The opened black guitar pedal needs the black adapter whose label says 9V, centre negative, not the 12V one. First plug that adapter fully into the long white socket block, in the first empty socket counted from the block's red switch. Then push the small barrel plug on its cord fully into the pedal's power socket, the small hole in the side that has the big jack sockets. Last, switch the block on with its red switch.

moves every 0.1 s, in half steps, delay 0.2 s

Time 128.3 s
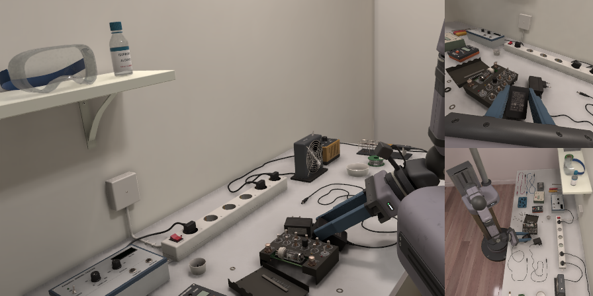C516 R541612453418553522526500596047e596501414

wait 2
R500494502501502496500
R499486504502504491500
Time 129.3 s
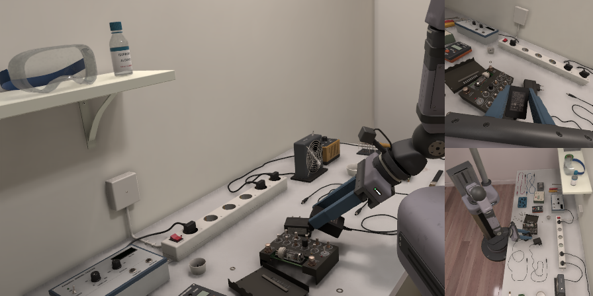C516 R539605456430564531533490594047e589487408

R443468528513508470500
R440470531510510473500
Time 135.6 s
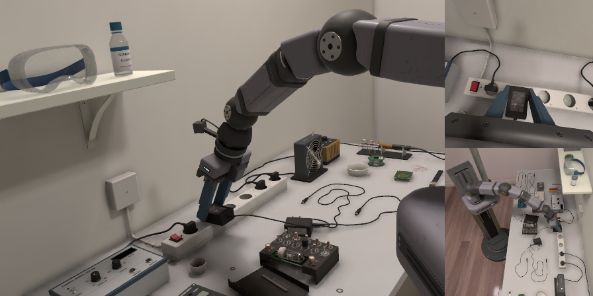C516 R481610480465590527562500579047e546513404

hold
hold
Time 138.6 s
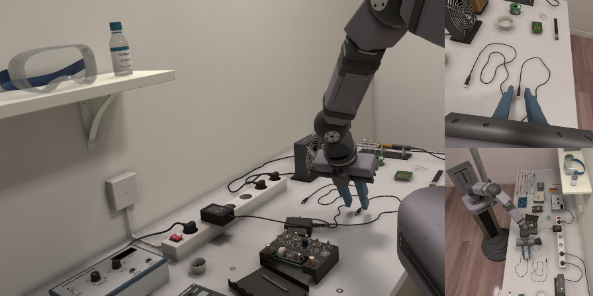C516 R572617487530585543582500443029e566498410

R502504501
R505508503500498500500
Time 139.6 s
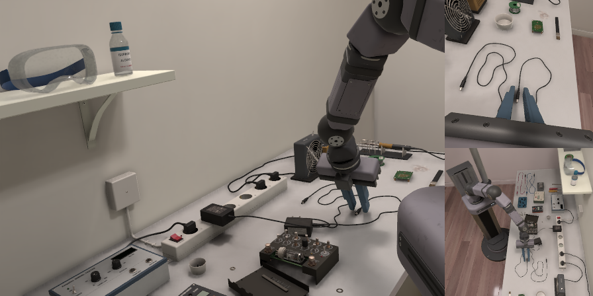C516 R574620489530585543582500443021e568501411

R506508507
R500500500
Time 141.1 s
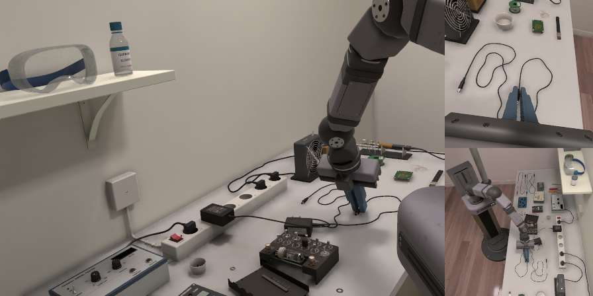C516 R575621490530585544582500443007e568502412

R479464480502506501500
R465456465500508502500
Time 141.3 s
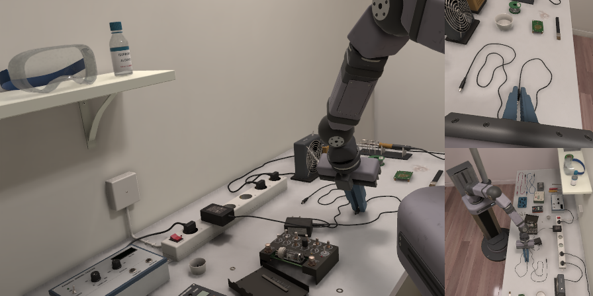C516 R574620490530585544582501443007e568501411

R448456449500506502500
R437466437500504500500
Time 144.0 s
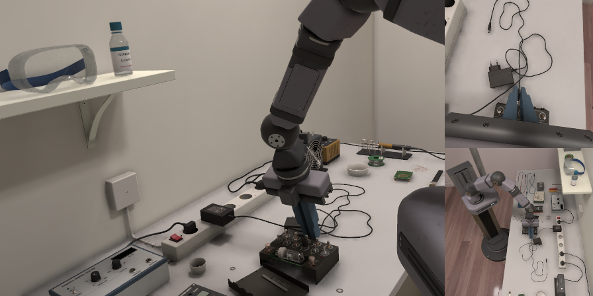C516 R538618456522594527578499438007e550492398

hold
hold
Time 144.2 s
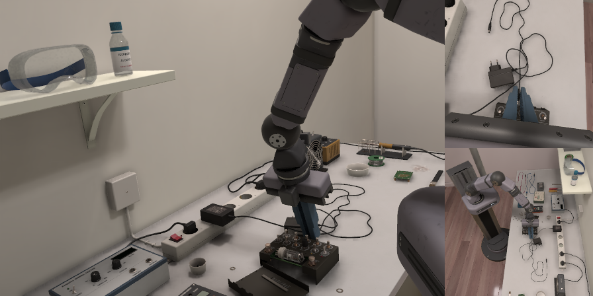C516 R538618456522594527578500438007e551491398

hold
R500500498
R497500497
R497500497
R497502497
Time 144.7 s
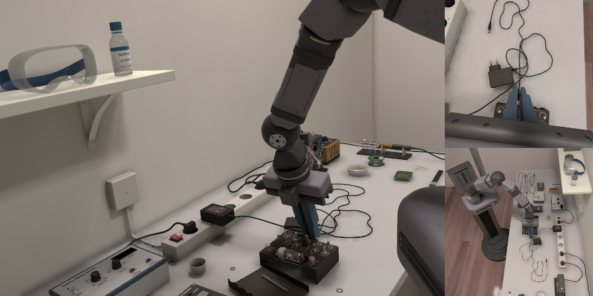C516 R538618455522594527578500438007e551491398

hold
hold
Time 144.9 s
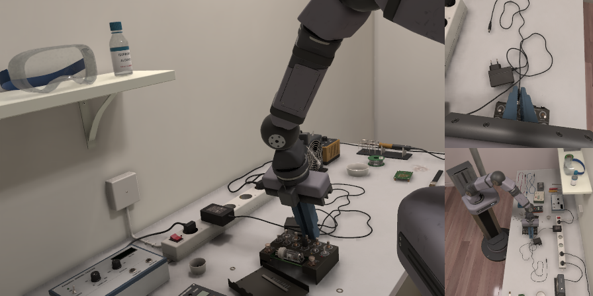C516 R538618455522594528578500438007e550491397

R500500498503500495500
R500498498510500491500
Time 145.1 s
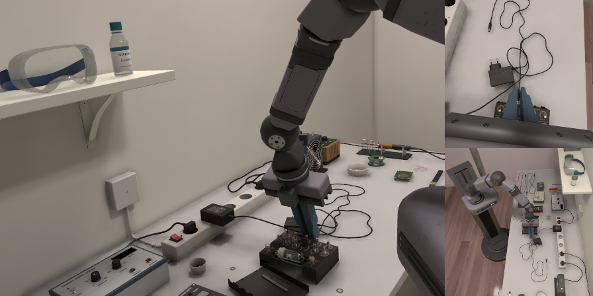C516 R538618455522594528578500438007e550491397

R497494497519500485500
R498490499524500480500
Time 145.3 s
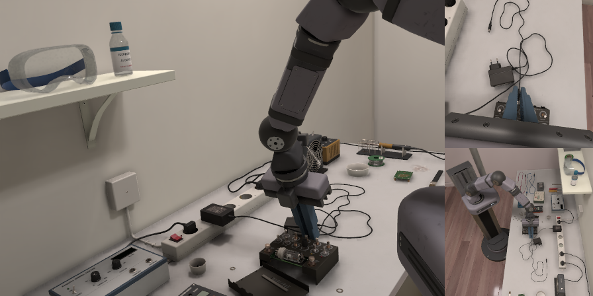C516 R538618455524593529578499438007e550492397

R498492499517500486500
hold
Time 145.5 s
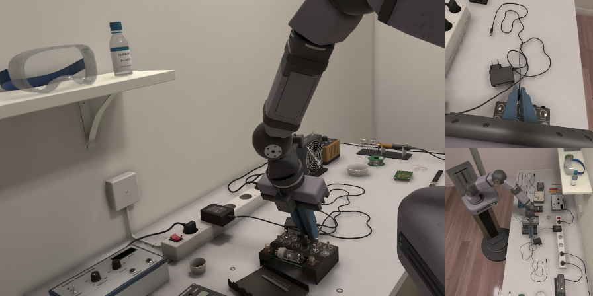C516 R538617455529588536578500438007e547492395

hold
hold
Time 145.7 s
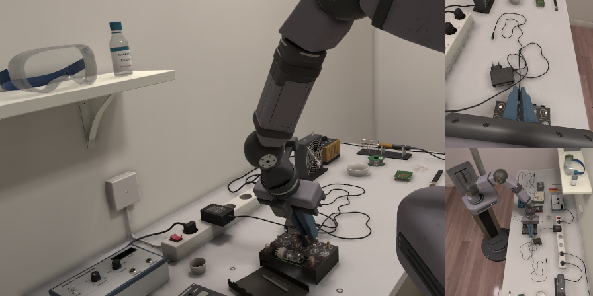C516 R538617454533585541578499438007e544493393

R497500497
R494500493500498500500
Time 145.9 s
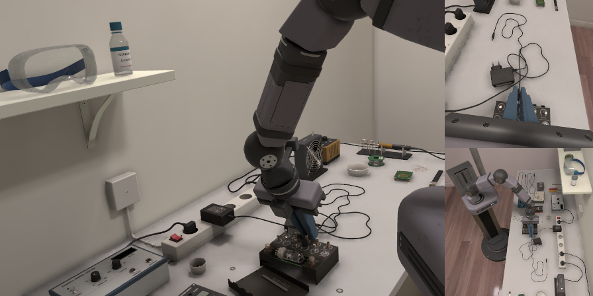C516 R538617454533585541578499438007e544493393

R491500490
R491500488
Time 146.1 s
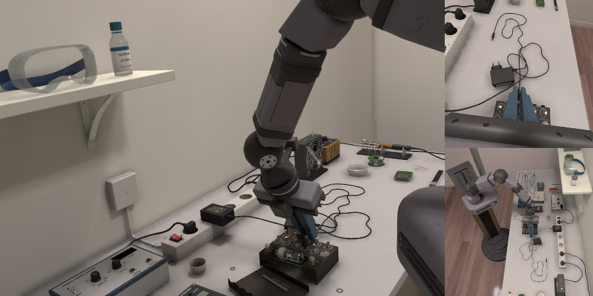C516 R537617454533585541578499438007e544493393

hold
hold
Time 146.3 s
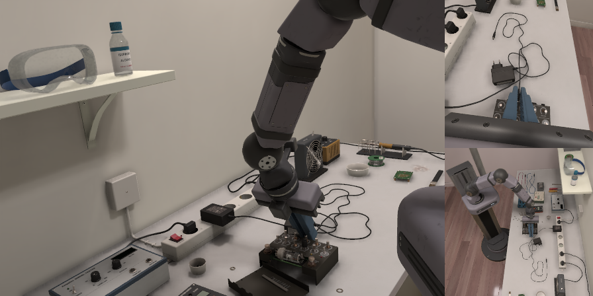C516 R537617453533585541579499438007e543493393

hold
R500500498500500500511
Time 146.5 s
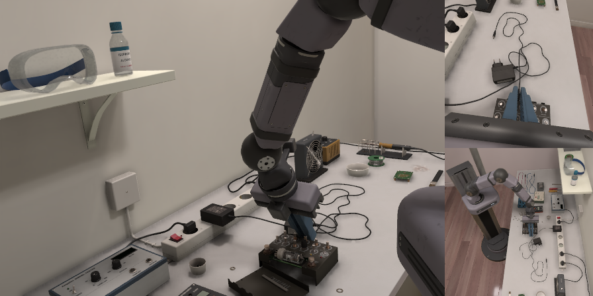C516 R536617453533585541579499438007e543493392

hold
R500500498
hold
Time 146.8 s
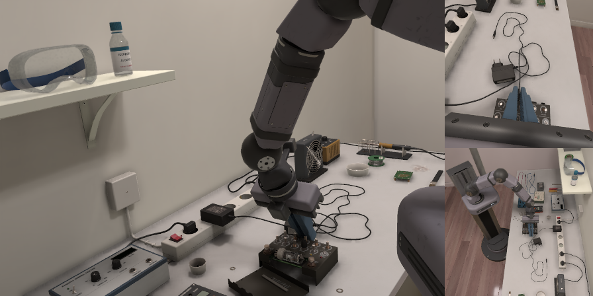C516 R536617453533585541579500438018e543493392

R500498500
R500488502
R501476504498498500500
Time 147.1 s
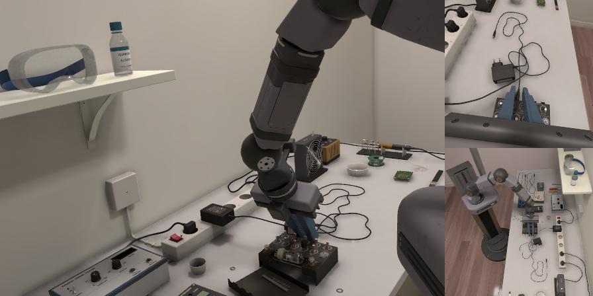C516 R536617452533585541579499438018e543493392

R493460504496492501500
R480450503493484504500
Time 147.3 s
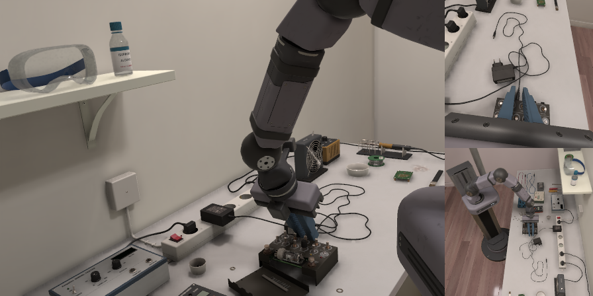C516 R536616453533585541579500438018e543492392

R455452503487472505500
R435462504483460506500
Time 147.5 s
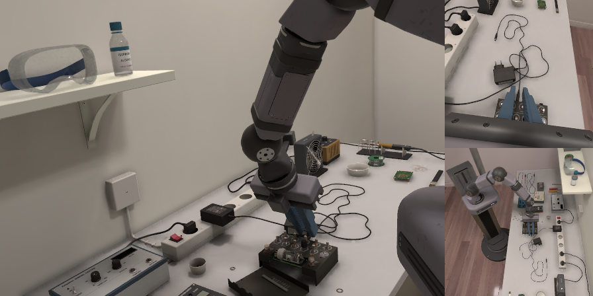C516 R535612453531586541580499441018e544489391

R417472504485452508500
R408480504486448510495
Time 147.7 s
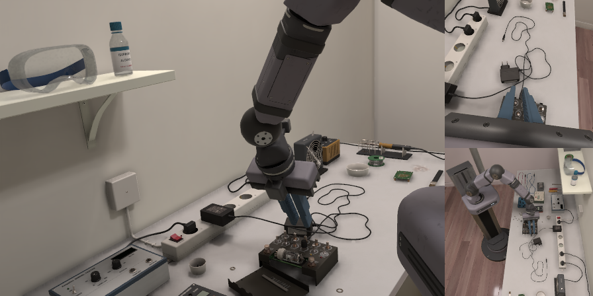C516 R531606453526588540586499449018e547485389

R404484503490446509500
R404488505494444508496
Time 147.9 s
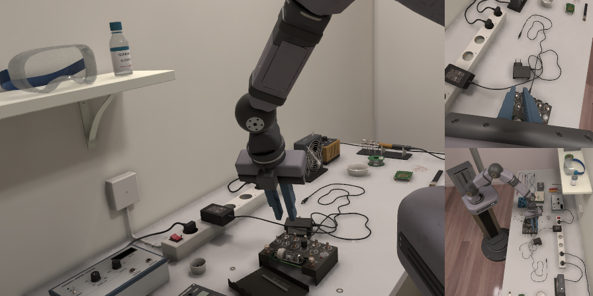C516 R523603454516591539593499464018e547483388

R404492505496444507500
R404494505500444508500
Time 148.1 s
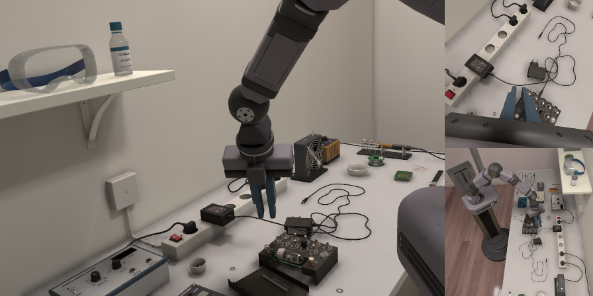C516 R512601454506593537599501483013e547483388

R404498505504444507500
R406500504506444507491
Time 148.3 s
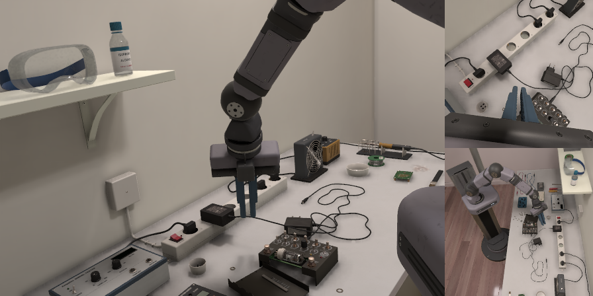C516 R502600455496593536600503504009e546484388

R407502506510444508500
R407506508514446507500
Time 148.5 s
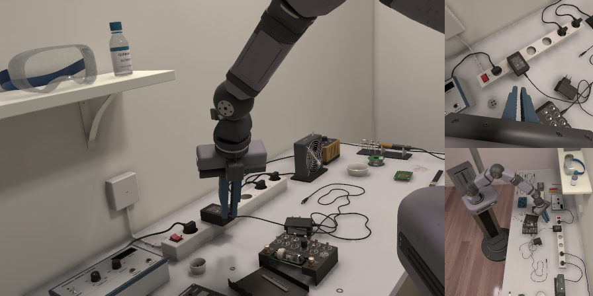C516 R492600455486593535597506524009e544486388

R414512509516450506500
R422518509517454504500
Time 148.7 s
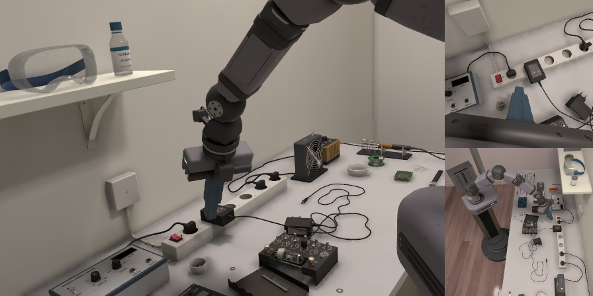C516 R482600456476591534590507543000e543489389

R438522509515462504500
R454522507513470503500
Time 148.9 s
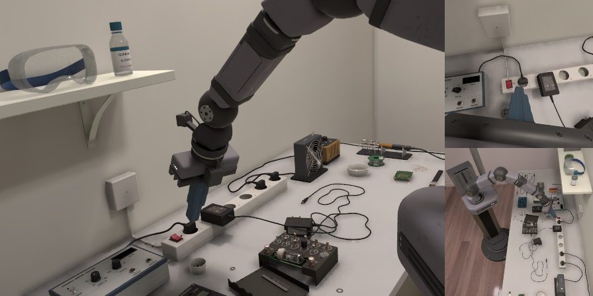C516 R472601457468589534580506559000e540494390

R471518507511480502500
R483514504506488501500
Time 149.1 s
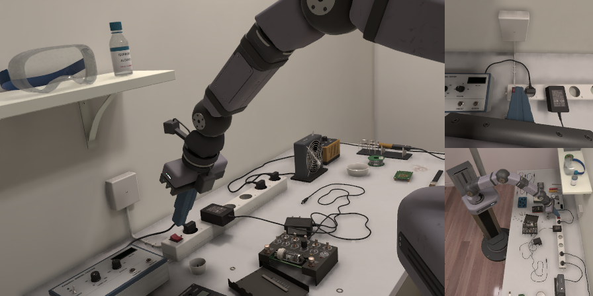C516 R465604457462586534570503571000e538499391

hold
hold
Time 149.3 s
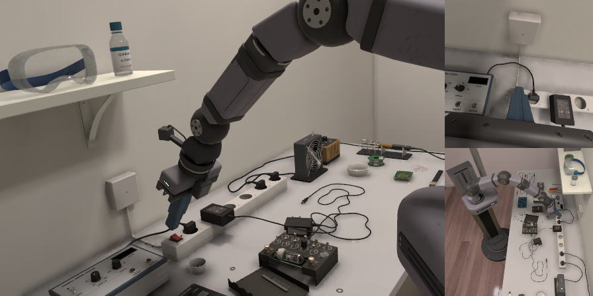C516 R462606458459585534565501576000e537502392

hold
R500506500500498500500
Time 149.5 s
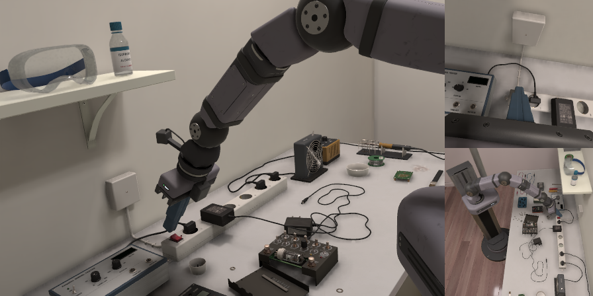C516 R461607459458584534563500578000e537503392

R502512501
R502516501
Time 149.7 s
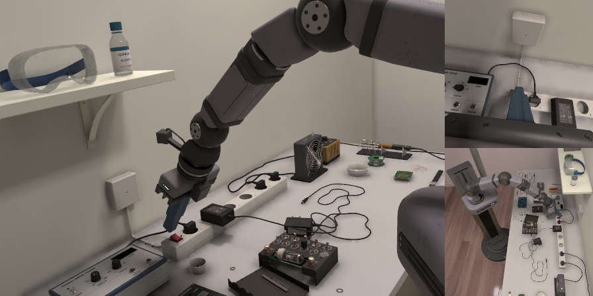C516 R461607458458584534563500578000e537503392

R500514500
R500514500
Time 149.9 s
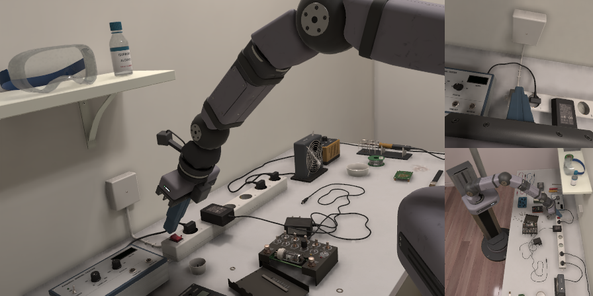C516 R461608459458584534562500578000e537504392

R500516500
R500516500500500500500
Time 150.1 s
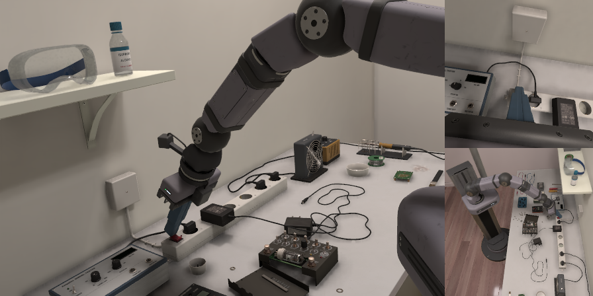C516 R461609459458584534562500578000e537505393

hold
hold
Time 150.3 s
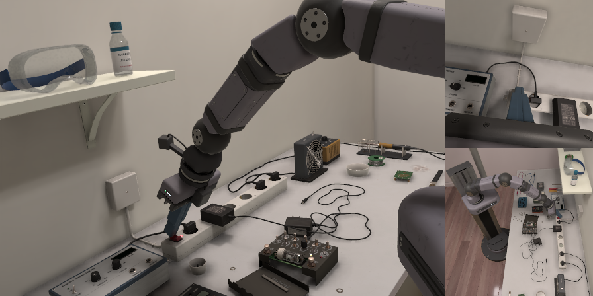C516 R461610459457584534562500578000e536505393

R502500500
R501488498500500498510
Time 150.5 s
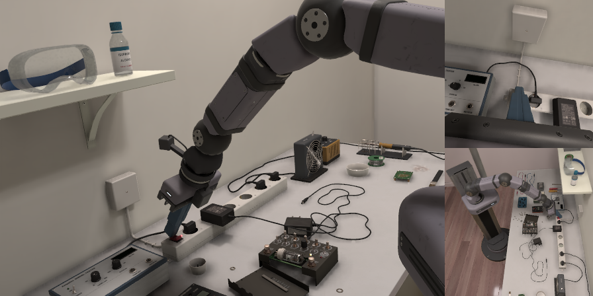C516 R461610459457583534562500578000e536505393

R507462494500500500509
R516438488500500500523
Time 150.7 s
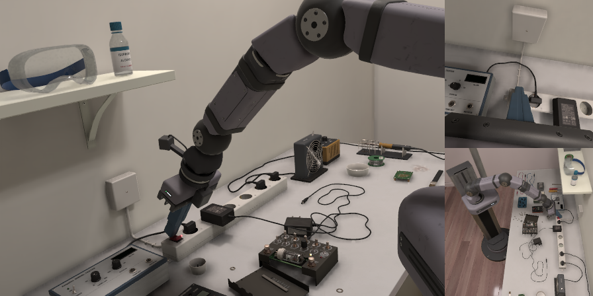C516 R461610459457584534562500578000e536505393

R533434475
R548442461500500500540
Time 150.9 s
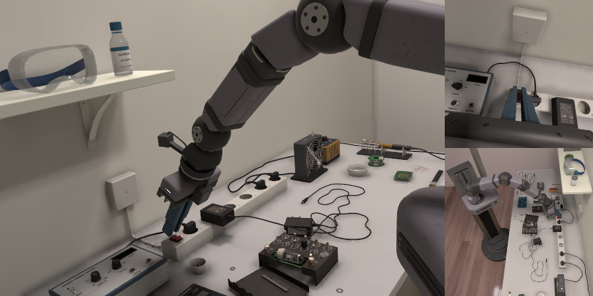C516 R461607458457584534562500578009e537502392

R552448459500500500540
R548454461500500500540
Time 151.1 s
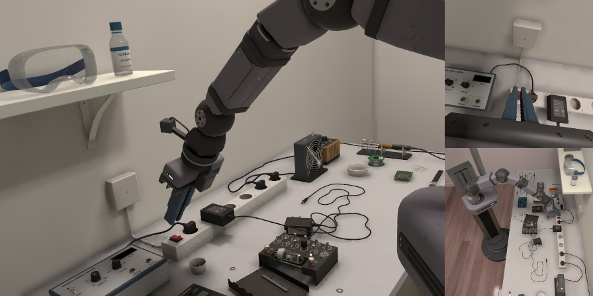C516 R465599456457584534562500578008e540494390

R535470473498500499535
R520482483
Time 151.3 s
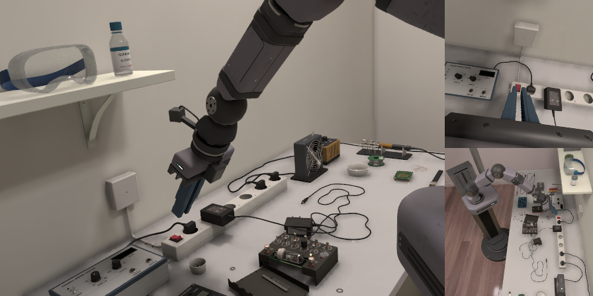C516 R470594451457583535562500578025e544485387

R508492492
R503498497500500500500
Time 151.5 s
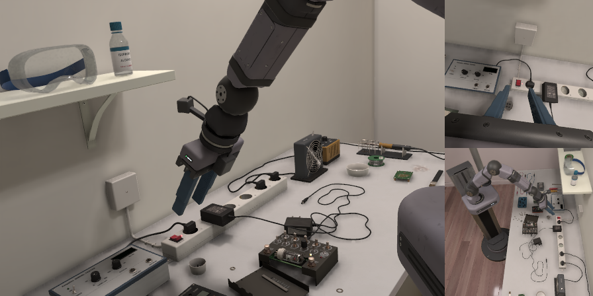C516 R474590448457584534562500578059e547480384

hold
hold
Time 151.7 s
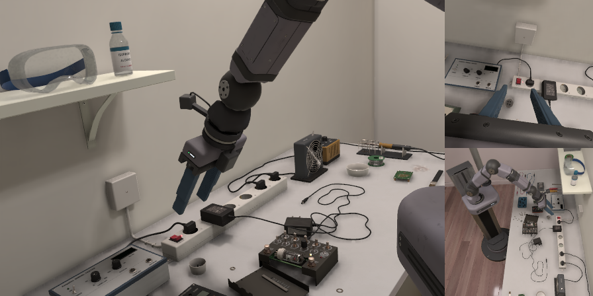C516 R476589447458584534562500578060e548479383

hold
hold
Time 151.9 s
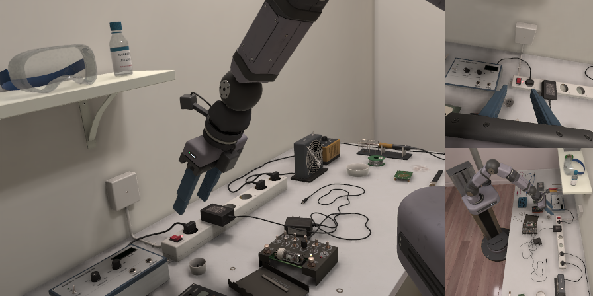C516 R476589447457584534562500578060e548479383

hold
hold
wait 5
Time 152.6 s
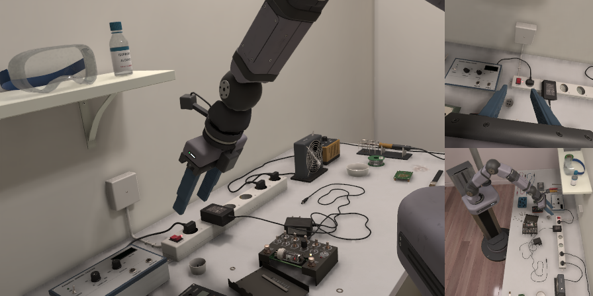C516 R476589447457584534562500578060e548479383

hold
hold
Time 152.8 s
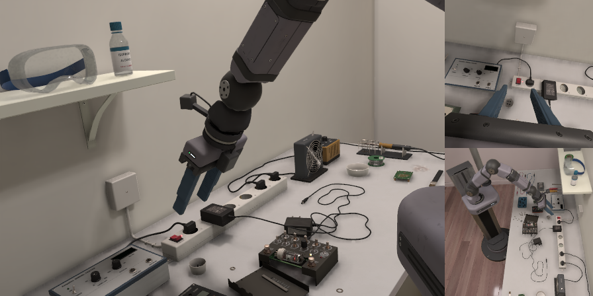C516 R476589447457584534562500578060e548479383

hold
hold
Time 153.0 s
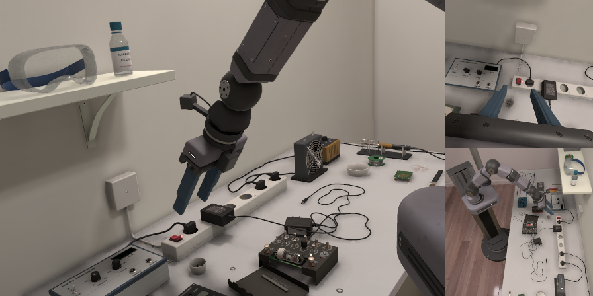C516 R476589447457584534562500578060e548479383

hold
hold
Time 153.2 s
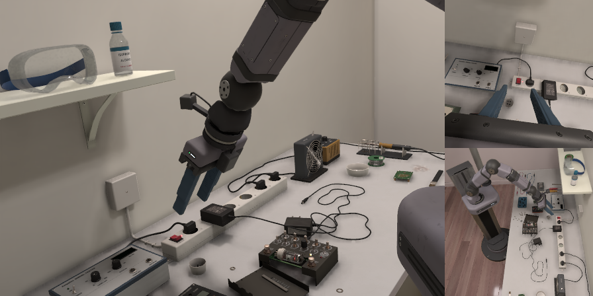C516 R476589447457584534562500578060e548479383

done
